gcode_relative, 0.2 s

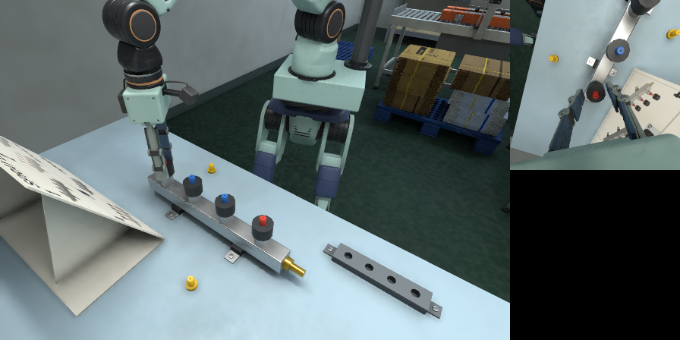R 523 -236 110, 0 0 -100, 92 39 0, 52. Base. Camera 931 101 496, -74 -23 -63, -31 95 3

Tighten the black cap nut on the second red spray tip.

G91 G1 X0.2 Y0.0 Z0.1 A-0.1 B0.2 C18.2 S11.8
